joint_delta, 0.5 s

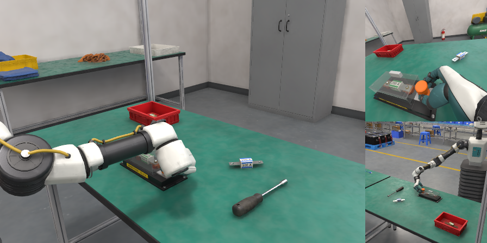R joints 19 49 65 96 -56 -4, 516 -465 49, 18 71 -68, 97 -24 0, 19, tips 17 29 124, 24 61 125, 6 66 124, -10 43 56, -22 42 51. Torso joints 351. Base. Camera -160 -979 513, 78 52 -35, 54 -84 -4

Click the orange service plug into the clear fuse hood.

R508488476496497481485t502533486i498483493m500486495r500500500l501499501 B500500500
